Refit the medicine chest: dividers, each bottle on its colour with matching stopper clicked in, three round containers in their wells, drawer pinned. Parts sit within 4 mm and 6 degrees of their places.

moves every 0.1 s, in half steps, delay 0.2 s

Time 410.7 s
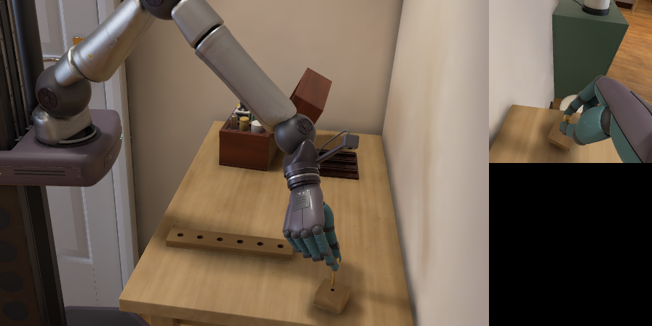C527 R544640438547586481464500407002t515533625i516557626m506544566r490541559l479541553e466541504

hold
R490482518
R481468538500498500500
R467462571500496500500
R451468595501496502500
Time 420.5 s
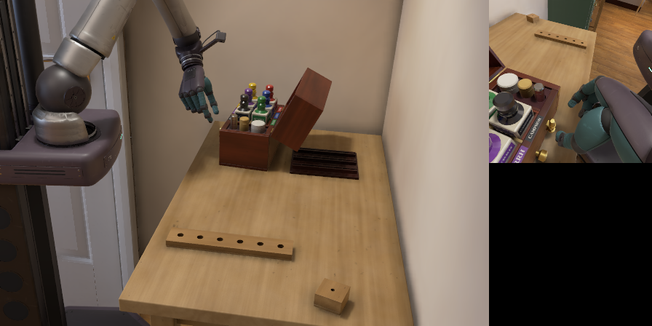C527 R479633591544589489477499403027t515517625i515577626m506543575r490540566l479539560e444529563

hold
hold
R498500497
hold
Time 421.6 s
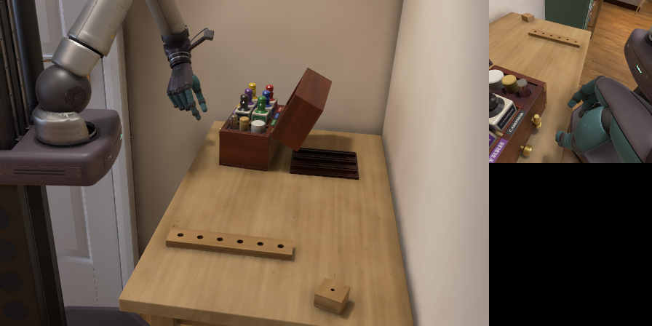C527 R475634592544589489477499403027t515517625i515577626m506543575r490540566l479539560e443529564

done
